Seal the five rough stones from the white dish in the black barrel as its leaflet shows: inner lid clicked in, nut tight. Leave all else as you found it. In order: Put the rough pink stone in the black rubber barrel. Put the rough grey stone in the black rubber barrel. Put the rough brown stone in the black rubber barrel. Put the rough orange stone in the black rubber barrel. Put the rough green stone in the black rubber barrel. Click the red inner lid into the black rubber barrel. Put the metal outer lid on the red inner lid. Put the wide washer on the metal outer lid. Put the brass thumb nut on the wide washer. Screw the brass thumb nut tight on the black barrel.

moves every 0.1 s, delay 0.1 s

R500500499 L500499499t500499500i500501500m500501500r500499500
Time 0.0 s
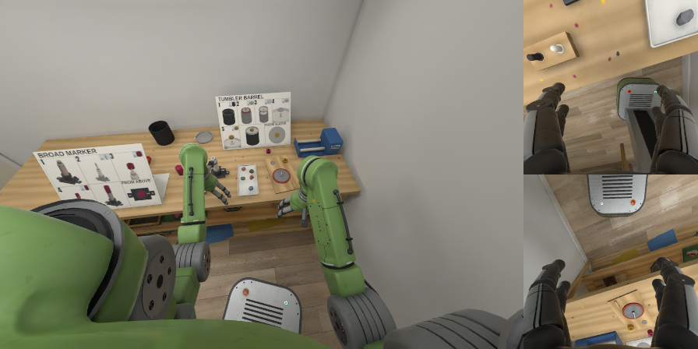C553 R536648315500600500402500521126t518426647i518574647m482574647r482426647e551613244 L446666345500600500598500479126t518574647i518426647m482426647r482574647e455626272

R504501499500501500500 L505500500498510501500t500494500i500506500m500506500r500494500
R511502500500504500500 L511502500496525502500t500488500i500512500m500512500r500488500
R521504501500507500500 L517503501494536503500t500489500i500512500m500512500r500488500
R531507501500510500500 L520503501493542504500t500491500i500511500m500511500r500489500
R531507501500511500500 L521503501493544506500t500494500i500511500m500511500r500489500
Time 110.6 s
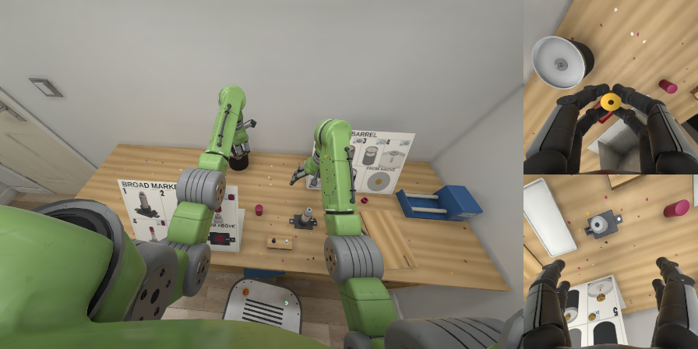C553 R549642343500600500408500538126t518426647i518574647m482574647r482426647e551606271 L477639382500600500558500419004t519510646i518490647m482490646r482511647e464592307

hold
Li500500499r500500499
Lm500500499
hold
hold
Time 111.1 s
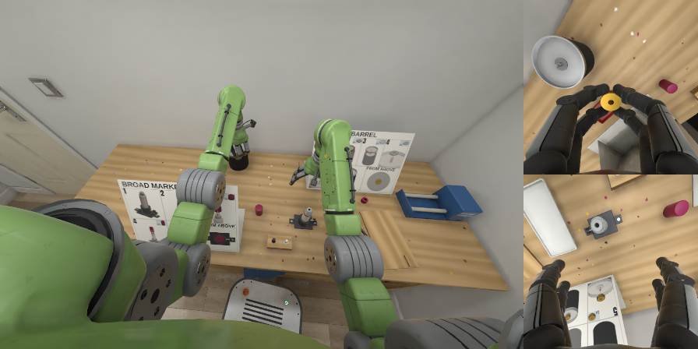C553 R550641343500600500408500538126t518426647i518574647m482574647r482426647e552606271 L477639382500600500558500419004t518510647i518490646m482490646r482511646e465592307

R491500504503498500500 L498497506
R480500512507495500500e493507502 L495494516500499500500m500501500
R466501522512491499500 L491491530500498500500t500499499i500501500r500499500
R455502530516488499500e491510505 L488488541500497500500m500502500e498482539
R450503533519486500500 L487487546501497500500
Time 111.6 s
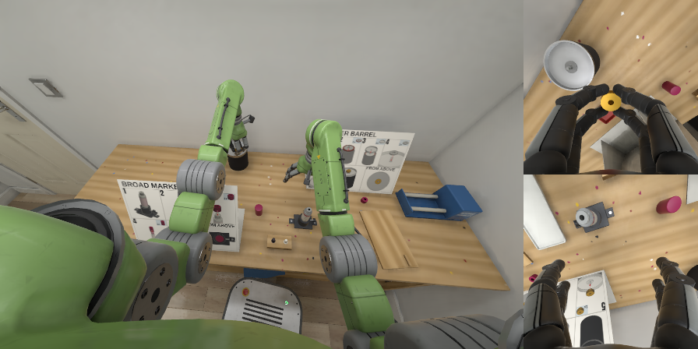C553 R539642351501599512404497529126t518426647i518574647m482574647r482426647e547609273 L474636392500600499560499420004t518510646i518490646m482490646r482511646e464586320

R450503533519486500500 L487486544501497500500t500498499i500503499m500503499r500498499
R450501532520487500500 L491487533r500497499
R449502532520487500500e491510501 L494490521502499500500t500498500e498485520
R449502532521486500500 L497495509
R449502533521487500500 L500497502
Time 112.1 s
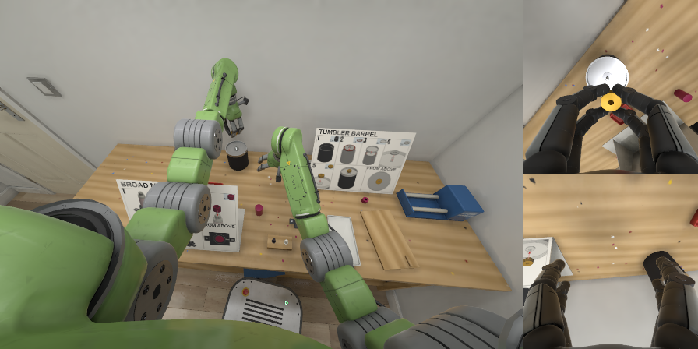C553 R512643370495590544400493502126t518426647i518574647m482574647r482426647e538614274 L469631410500600499563499422003t519509646i518490646m482490646r482510646e463573333

R449502534521487501500 Lt500499499i500502499
R449503534520487501500 Li500501500m500501500r500499500
R450504534520487501500
R452503533520488501500 Lt499500500
R462502525517490501500 Li500501500m500501500r500499500
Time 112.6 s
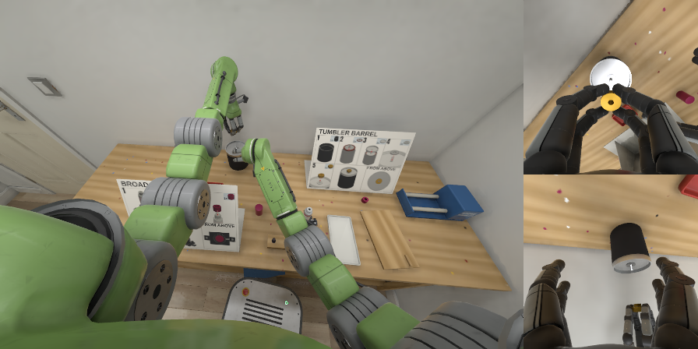C553 R484645390481570569403497477126t518426647i518574647m482574647r482426647e529617279 L469631411500600500563500422003t519509646i518490646m482490646r482511646e463574333

R474500516513493501500
R488500508
R497499502
Li500500499r500500499
hold
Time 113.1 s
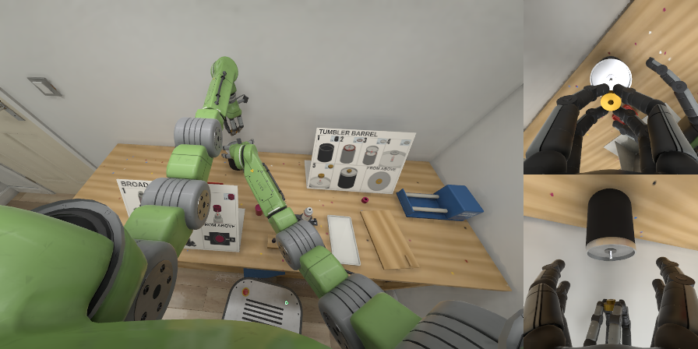C553 R474645397475559577405500469126t518426647i518574647m482574647r482426647e526617281 L469631411500600500563500422004t518510646i518490647m482490647r482511646e463574333

Lm500500499
hold
Lt500499500i500502500m500502499r500498500
L501498496t500498499i500504499m500504499r500496499
Lt500497499i500505499m500505499r500495499
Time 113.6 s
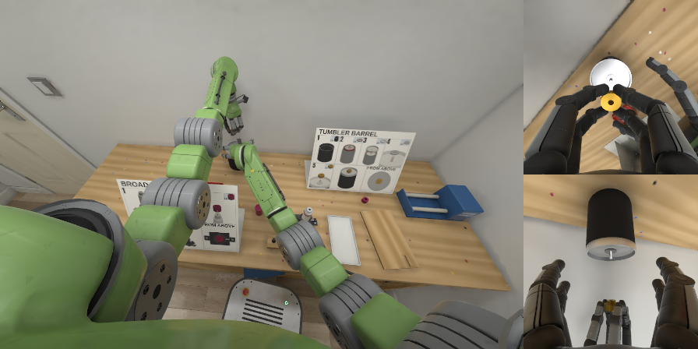C553 R474645397475559577405500469126t518426647i518574647m482574647r482426647e526617281 L469631411500600500563500422004t518510646i518490646m482490646r482511646e463574333

Li500503499m500503499r500496499
L501499497t500499499i500502499m500502499r500498499
Lt500499500i500501500
R501501499 L501501497m500501500r500499500
R501506499e500507501 L501506498t499500500i500501500r500499500e500507501
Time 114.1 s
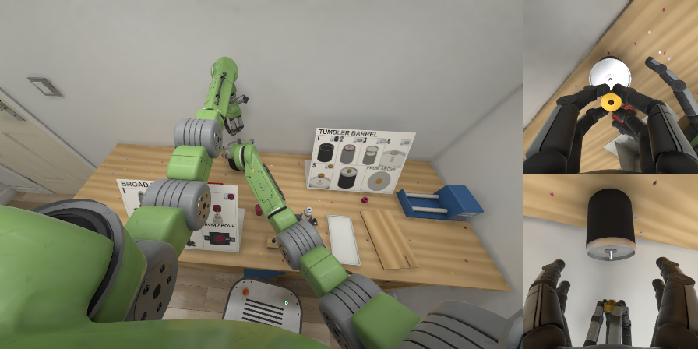C553 R474645397475559577405500469126t518426647i518574647m482574647r482426647e526617281 L469631410500600500563500422003t519510646i518490646m482490646r482510646e463574333

R501514498e500516501 L501514498i500501500e500515501
R501522498e501522501 L500521497m500501500r500499500e500521501
R501525499e500523501 L500525498i500500499e500523501
R501526499e500523501 L501526498m500500499r500500499e500524501
R501523499e500522501 L501522498e501522501
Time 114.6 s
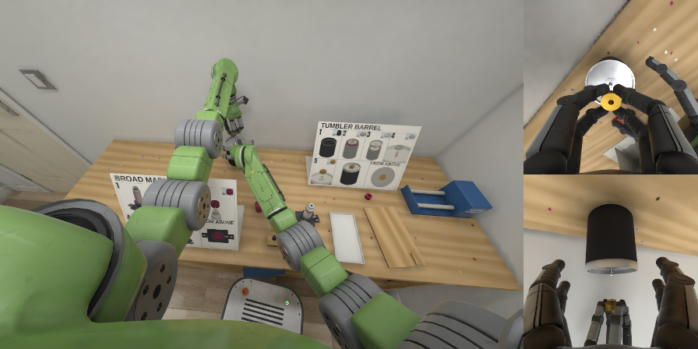C553 R474646397475559577405500469126t518426647i518574647m482574647r482426647e526618281 L469632410500600500563500422004t518510646i518490646m482490647r482511647e463575333

R501519498e500521501 L501518497e500520501
R501513498e500519502 L501513497t500499500i500501500m500502500r500498500e500516501
Lt500496499i500505499m500505499r500495499
R501500499 Li500506498m500506498r500494498
Li500504499m500505498r500496499
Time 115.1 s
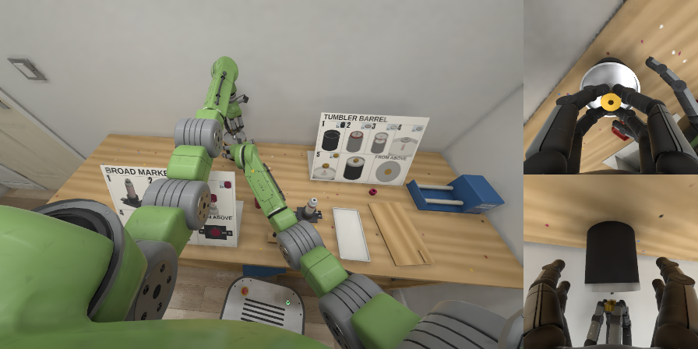C553 R474644397475559577405500469126t518426647i518574647m482574647r482426647e526618281 L469630410500600500563500422002t519509646i518491646m482491646r482510646e463574333

Lt500498499i500503499m500503499r500497499
Lt500499499i500501499m500502499r500498499
R500500500 Lm500501500r500499500
R499502503501500500500 Lt499500500i500501500
R497505507 Li500501500m500501500
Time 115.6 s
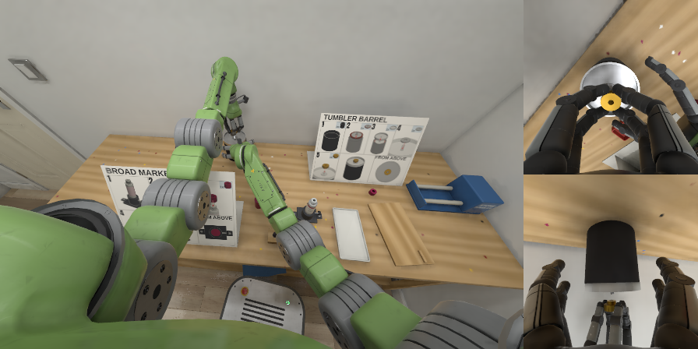C553 R474645397475559577405500469126t518426647i518574647m482574647r482426647e526617281 L469631410500600500563500422003t519510646i518490646m482490647r482511647e463574333

R495510513 Lr500499499
R493513518501499500500 Lm500501500
R493515520 Li500501500
R494514519 Li500501500r500500501
R496511515 Li500500499
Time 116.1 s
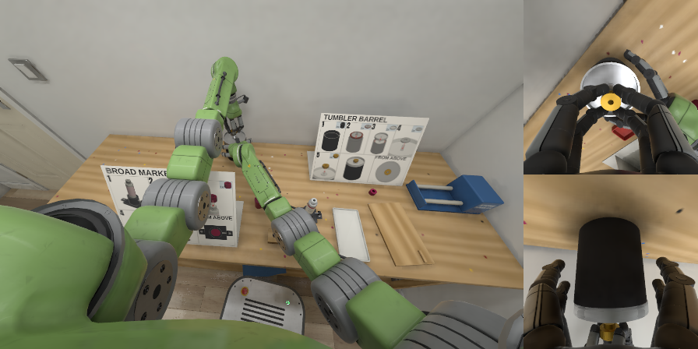C553 R470653407475558577405501468126t518426647i518574647m482574647r482426647e522611290 L469631410500600500563500422004t518510646i518490647m482490647r482511646e463574333

R498507510
R500503504 Li499500500m500500499r500499499
hold
hold
Rt500503500i500497500
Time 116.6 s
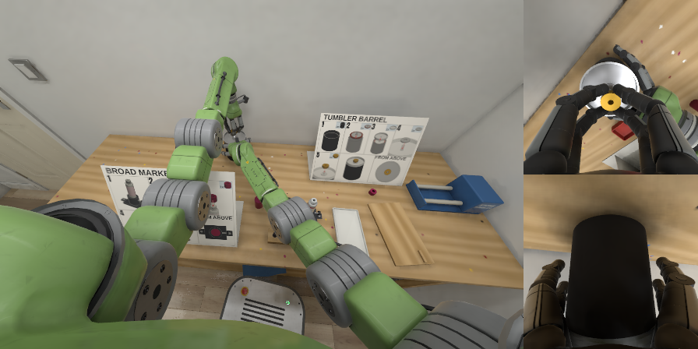C553 R469655410475558577405501468126t518426647i518574647m482574647r482426646e521607294 L469631410500600500563500422004t518510646i518490646m482489646r482511646e463574333

Rt500508500i500492500
Rt500512500i500488500
Rt500510500i500489500
Rt500502501i500498501m500494502r500506502
Ri500497502m500489503r500511503
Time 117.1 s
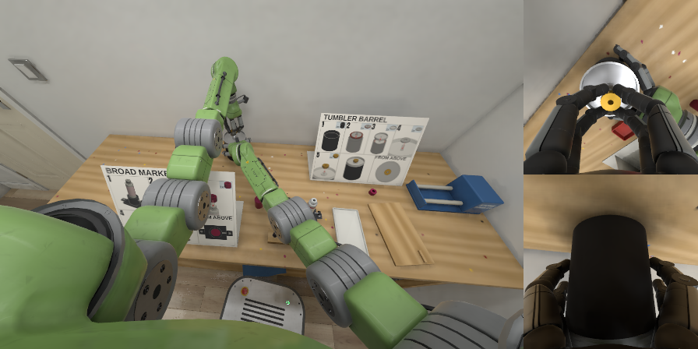C553 R469655410475558577405501468107t518438647i518561647m482573647r482426647e521607294 L469631410500600500563500422004t518510646i518490646m482489646r482511646e463574333

Rt500501501i500495502m500488503r500513503
hold
Rm500495501
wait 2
Rt500502501i500495501m500497501r500504502
Rt500503501i500493501m500496501r500506502
Rt500504501i500491501m500494501r500508502
Rt500505501i500489501m500493501r500510502
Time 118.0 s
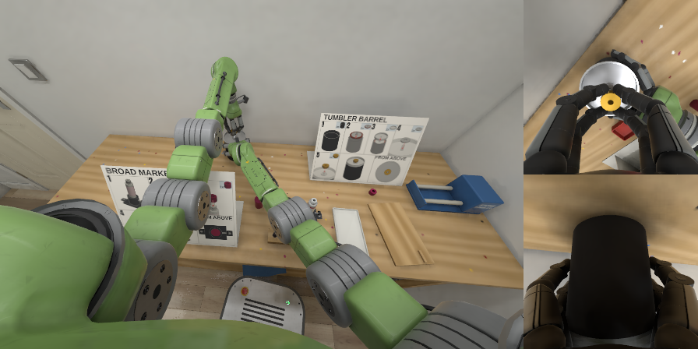C553 R469655410475558577405500468104t518439649i518559649m482560650r482439649e521607294 L469631411500600500563500422004t518510646i518490646m482489646r482511646e463574333

Rt500506501i500488502m500492502r500511502
Rt500507501i500486502m500492502r500511502
Rt500508501i500484502m500491502r500511502 L500499498
Rt500509501i500482501m500489502r500512502 L500501499
Rt500510501i500481501m500487502r500514502 L499503500
Rt500511501i500479501m500486502r500515503 L500506499
Rt500512501i500478501m500485502r500517503 L500508498
Rt500513502i500476501m500484502r500518503 L500507498
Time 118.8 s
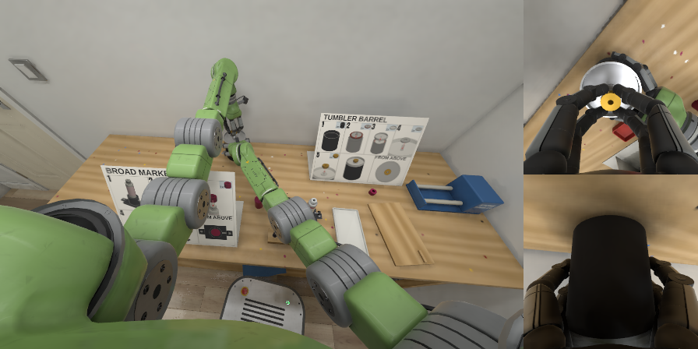C553 R469655410474558577405500468103t518440648i518559649m482558650r482440649e521607294 L469633411500600500563500422004t518510646i518490646m482489646r482511646e463575334

Rt500515502i500474501m500482502r500520503 L500505498
Rt500516502i500473501m500481502r500522503
Rt500517501i500471500m500479502r500524502 L501501498
Rt500518501i500469500m500477502r500525502
Rt500519501i500467500m500476502r500526502
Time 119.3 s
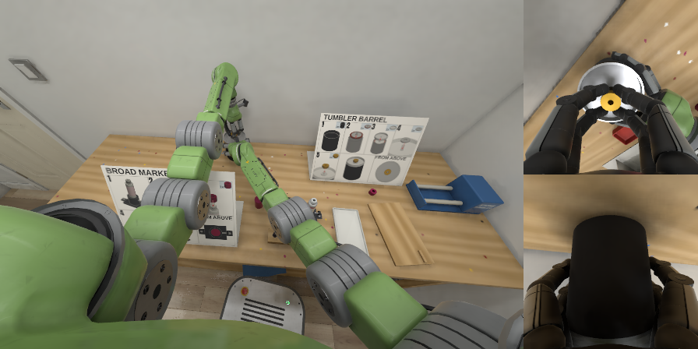C553 R469655410475558577405500468102t518440648i518559649m482558650r482441649e521607294 L469635411500600500563500422004t518510646i518490646m482489646r482511646e463576334

Rt500520501i500466499m500474501r500528502
Rt500521501i500464499m500472501r500529502 L501502498
Rt500522501i500462499m500471501r500531502 L501505498501504500500
Rt500523501i500461498m500470501r500533501 L501504497501524500500
Rt500524501i500459498m500468501r500534501 L501501498500546500500
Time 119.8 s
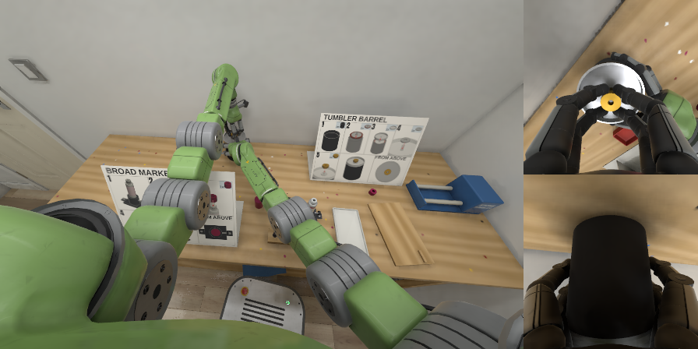C553 R469655411475558577405500468102t518440648i518558649m482557650r482441649e521607294 L469637411500600500558500418004t518510646i518490646m482490646r482511646e463578333

Rt500525501i500458498m500467501r500536501 L501500498500557501500
Ri500459498m500468501r500534501e499497502 L500500498500559501500e500510502
R500499499500500500500 L500500498500559500500
L500500498500559500500
Rt500523501i500461498m500469501r500533501 L500500498500559500500
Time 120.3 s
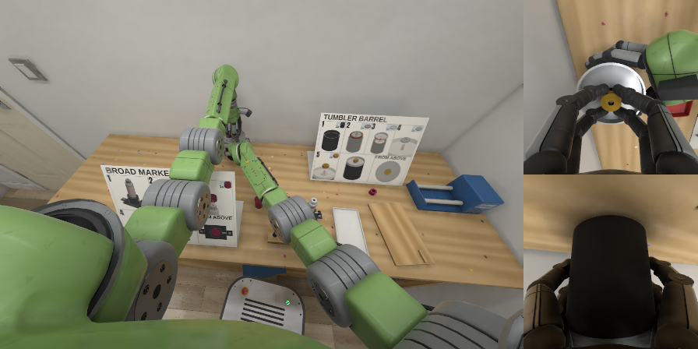C553 R469655411475558577405500469102t518440648i518558649m482557650r482441649e520606294 L469636411500600500458500409004t518510646i518490647m482490646r482511646e463582334

Rm500470501 L500500498500559500500
Rr500532502 L500500499500559501500
L500500499500559501500
Ri500462499 L500499498500559500500
R501500498 L500499498500559500500
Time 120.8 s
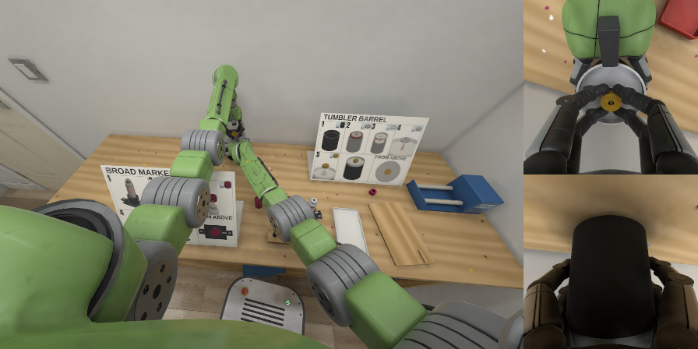C553 R469655411475558577405500469102t518440648i518558649m482557650r482441649e520606294 L469636411500600500400500496004t518510646i518490647m482490646r482511646e463584335

L501500499501559500500
L501499499501559500500
L501499498500559500500
L501500499500559500500
L501500499501559500500
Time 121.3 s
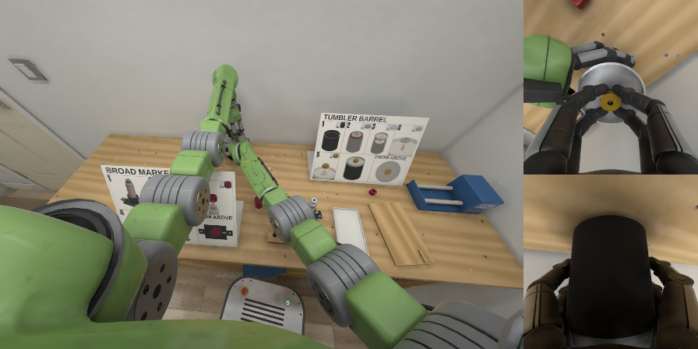C553 R469655411475558577405500469102t518440648i518558649m482557650r482441649e521606294 L469637411500600499451501587004t518509646i518489647m482489646r482511646e463584335

L501499498501559500500
L501499498501559501500
L501499498501555500500t500501500m500501500
L501499498500535500500t500503500i500500499m500499500r500502500
L501499498t500506501i500496500m500496501r500505501
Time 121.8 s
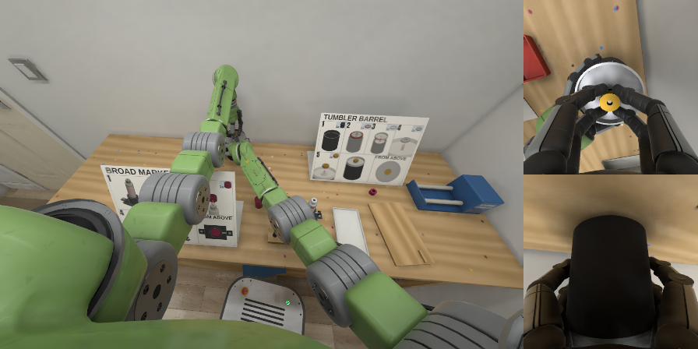C553 R469655411475558577405500469102t518440648i518558649m482557650r482441649e520607294 L469637411500600500550500587005t518509646i518488647m482489646r482511646e463585335

Lt500508501i500494500m500494501r500507501
Li500495500m500493500r500506500
Li500496500m500494500
Li500498500m500498500
hold
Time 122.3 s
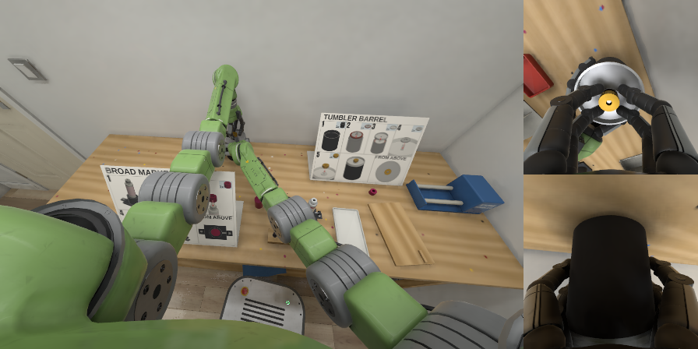C553 R469655410475558577405500469102t518440648i518558649m482557650r482441649e520607294 L469637411500600500553500585020t518518647i518482647m482482647r482518646e463585335

L501499497500496500500
L500499497500476500500
L500499497500454500500
L500498498500443500500
Re500497502 L501499498500441500500e500499501
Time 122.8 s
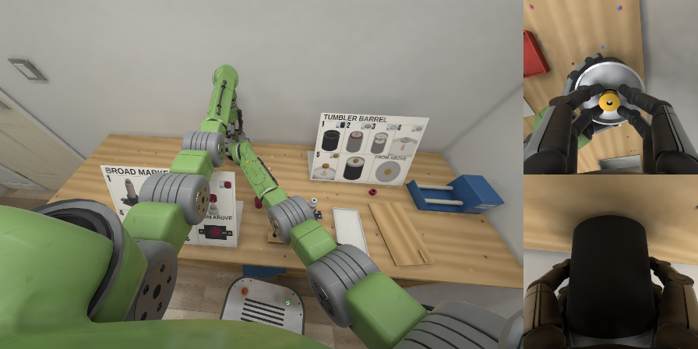C553 R469655410475558577405500469102t518440648i518558649m482557650r482441649e520607294 L469637411500600500511500599020t518518647i518481647m482482647r482518646e463584335

L501499497500440500500
L500499497500441500500
L500498497500441500500
L500499497500441500500
L501499497500440500500
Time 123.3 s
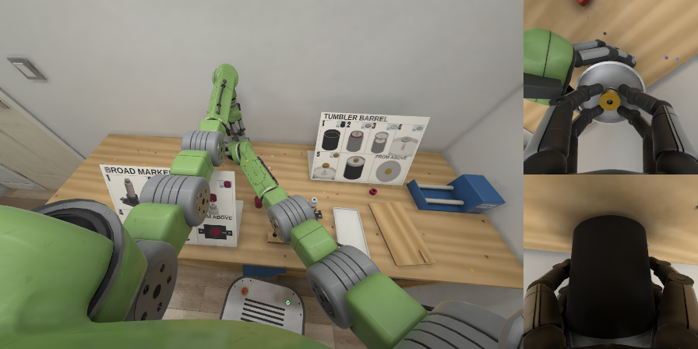C553 R469654410475558577405500469102t518440648i518558649m482557650r482441649e520606294 L469636411500600500416500554020t518518647i518481647m482482647r482518646e463584334

L501499497500440500500
L500498497500441500500
L500499497500441500500
L501499497500441499500
L501499497500441499500
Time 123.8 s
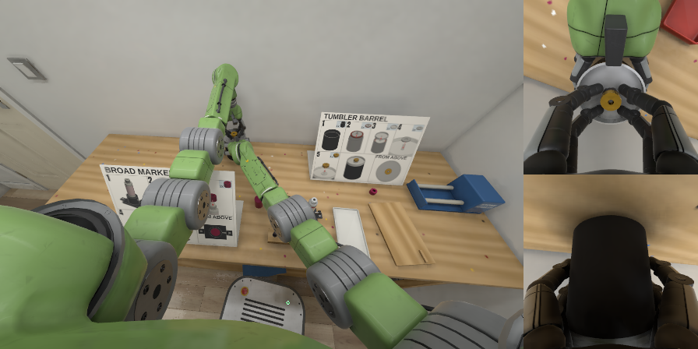C553 R469654410475558577405500469102t518440648i518558649m482557650r482441649e520606294 L469636411500600500414500448020t518518647i518481647m482482647r482518646e463580334

L500499498500440500500
L501499498500440500500
L501498498500441500500
L501498497500441500500
L501498497500441500500
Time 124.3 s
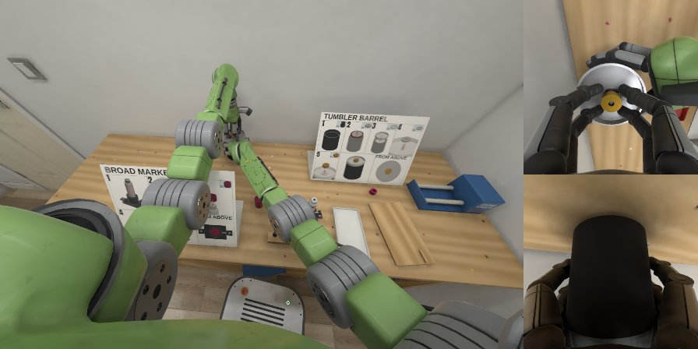C553 R469654410475558577405500469102t518440648i518558649m482557650r482441649e520606294 L469636411500600500508500400020t518518647i518481647m482482647r482518646e463572333

L501499498500441500500
Ri500461499m500471501r500531502 L501499498501441500500
L500499498501441500500
L500499498500441500500
L500498498500440500500t500496500i500503500m500503500r500498501
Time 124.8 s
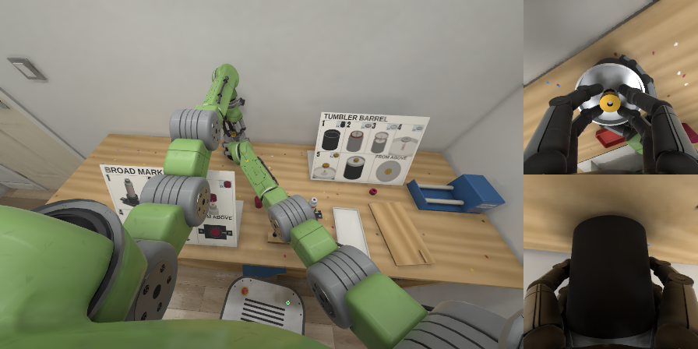C553 R469654410475558577405500469102t518440648i518558649m482557650r482441649e520606294 L469636411500600500593500462020t518518647i518481647m482482647r482518646e463567334

L501499498500440500500t500494500i500506500m500506500r500496501
L501500497500445500500t500494500r500495500
L501499498500466500500t500498499i500503499m500503499
L501499497500487500500t500496498i500506497m500507497r500493497
Lt500493496i500511495m500513494r500488495
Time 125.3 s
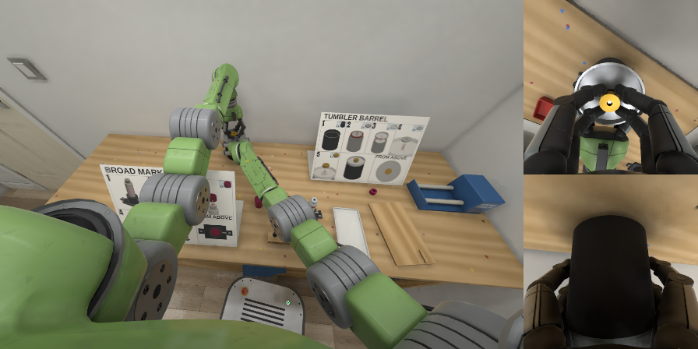C553 R469654410475558577405500469102t518440648i518558649m482557650r482441649e521606294 L469636411500600500589500546009t518512646i518487646m482485647r482514647e463567334

Lt500488495i500516493m500519492r500483492
Lt500492497i500512495m500513494r500489495
L501498498i500513495m500513495r500489495
L501498498501504500500t500494497i500513494m500513494r500488495e500506501
L500498498501525500500r500489495
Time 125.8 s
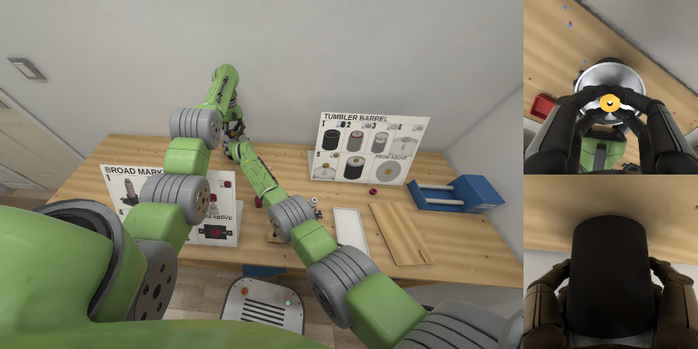C553 R469654410475558577405500469102t518440648i518558649m482557650r482441649e521606294 L469636411500600500589500546000t519506644i518491645m482491645r482508644e463568334

L500499498500547500500t500495498i500510495m500511495r500491496
L500499498500557500500t499497498i500509496m500509496r500492496
L500498497500559500500t499497499i500508497r500492497
L500499497500559500500t499497499i500507497m500508497r500492497
L500499498500559500500i500508497
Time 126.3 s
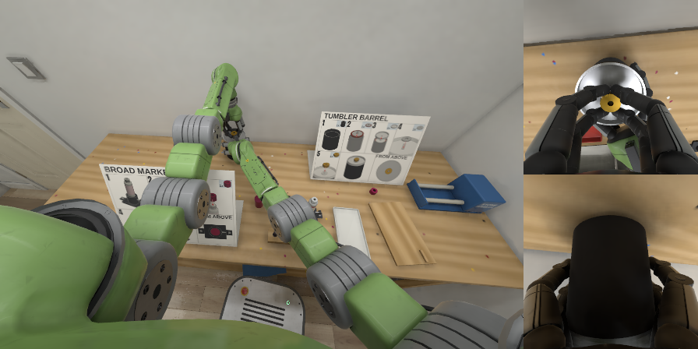C553 R469653410475558577405500469102t518440648i518558649m482557650r482441649e521605294 L469635411500600500592500460000t519507644i518491645m482491645r482509645e463573333

L500499497501558500500
L500499497501558500500t500497499i500507497m500507497r500493497
L500499498500559501500t500498499i500506498
L500499498500558501500i500505498m500505498r500494498
L500499497500558500500t499499499i500504498r500495498
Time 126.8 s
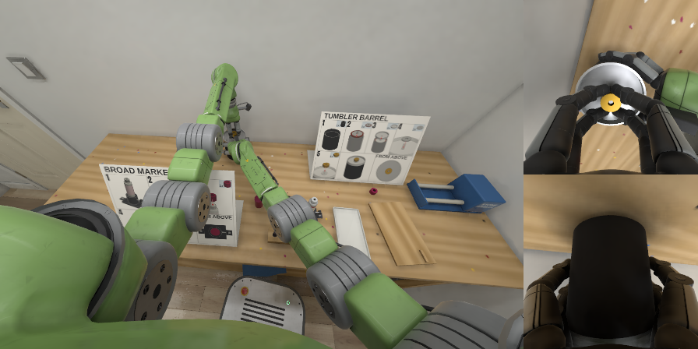C553 R469653410475558577405500469102t518440648i518558649m482557650r482441649e520605294 L469636411500600500507500400000t519507645i518491645m482491645r482510645e463579333

L500499497500558500500m500504498
L500499498500559500500
L500499498500559500500t499497499i500506497m500506497r500494497
L500499498500558500500t500496499i500507497m500508497r500492497
L500499498500558501500t500495498i500508496m500509496r500491496
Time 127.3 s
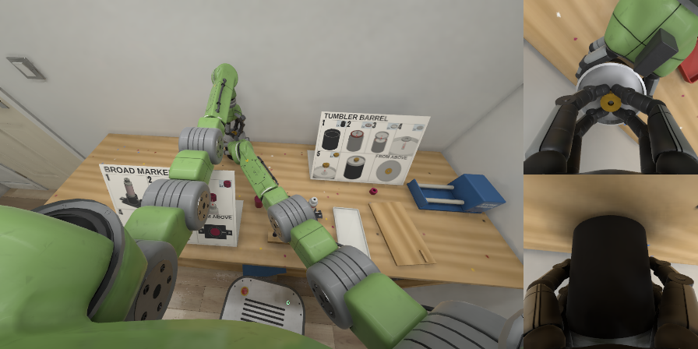C553 R469653410475558577405500469102t518440648i518558649m482557650r482441649e520605294 L468636411500600500415500448001t519508645i518491645m482491645r482510645e463582334

L500499498501559501500
L500499498500559500500t499497499i500508497m500508497r500492497
L500499498500558500500i500507497m500507497r500493497
L500499499500558500500
L500499498500559500500t499498499i500507497m500507497r500494498
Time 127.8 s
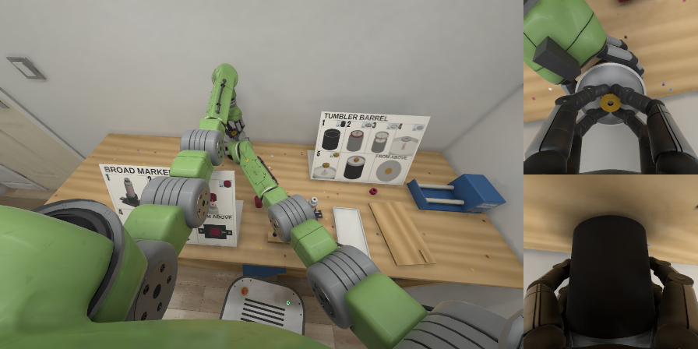C553 R469653410475558577405500469102t518440648i518558649m482557650r482441649e520605294 L468636411500600500414500551000t519506645i518491645m482491645r482509645e463583335

L501499498501558500500i500506497m500506497
L501499498501558500500t499499499i500506498m500505498r500495498
L501499498500559500500i500505498
L501499498500558500500
L501499498501554500500i500506498m500507498r500494498
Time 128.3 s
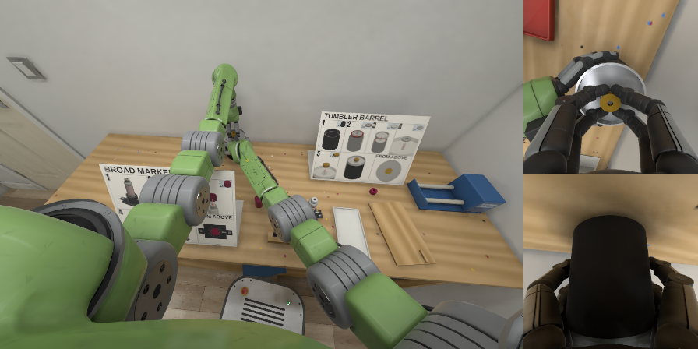C553 R469653410475558577405500469102t518440648i518558649m482557650r482441649e521605294 L469636411500600499506501600001t519507644i518490645m482490645r482509645e463584335

L501498498501535500500t500501500i500503499m500503498r500498499
Lt500507502i500497501m500497500r500504501
Lt500510502i500492501m500492501r500508501
Lt500510502i500492502m500492502r500509502
Li500492501m500493501
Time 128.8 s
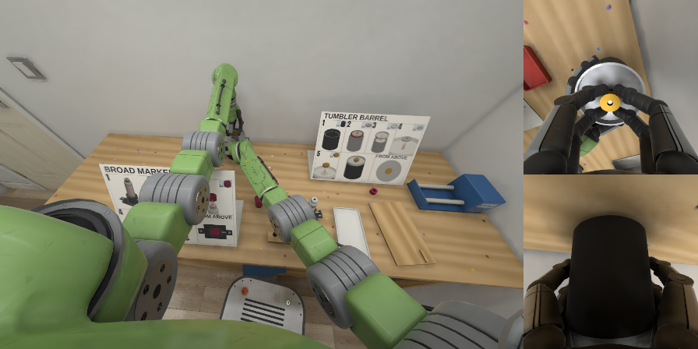C553 R469653410475558577405500469102t518440648i518558649m482557650r482441649e521605294 L469636411500600500545500589013t519515646i518486646m482486646r482514646e463585335

Rt500522501i500460498 Li500497501r500503501
Li500499500m500499500
L500499497500496500500t500499500i500501500
L500499497500476500500m500501500
L500499497500454500500
